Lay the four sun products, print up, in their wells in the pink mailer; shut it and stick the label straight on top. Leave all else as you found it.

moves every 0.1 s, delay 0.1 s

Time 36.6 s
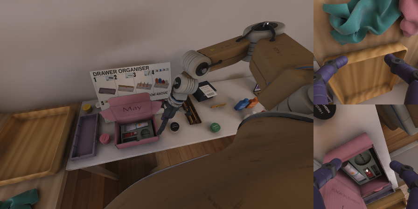C552 R513620316468592480469470410078t500453646i500547646e586538339 L367614239465591520407469479059t500538646i500463647e370537180 E468552

R563482508487518492500e558491471
R557486518490513492500
R543495536496504494500
R526504551503495496500
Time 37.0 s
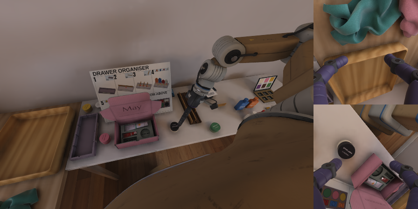C552 R536615325472592474450462422078t500453646i500547646e605536328 L366613240465591520407469479059t500538646i500463647e369537181 E468552

R509512558508487497500
R499517561511482498500
R494519560512480498500
R492519561513479498500e456498523
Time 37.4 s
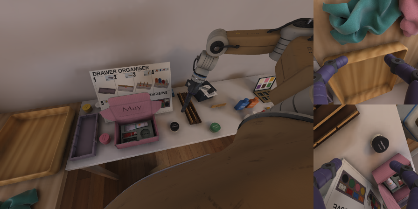C552 R537622350479596480470474408078t500453646i500547646e594536335 L367614240465591520407469479059t500538646i500463647e369537180 E468552

R492519561513479498500
R492518562513479498500
R492519561513480497500
R493519560512480496500
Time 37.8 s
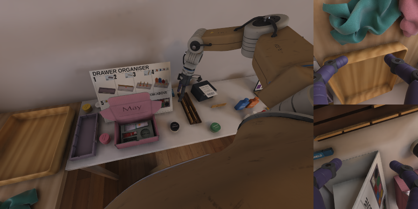C552 R534630376486599490498490401078t500453646i500547646e573537342 L367613239465591520407469479059t500538646i500463647e370537180 E468552

R494516550510483496500
R495511538509486497500
R497504520506492499500
R499500507
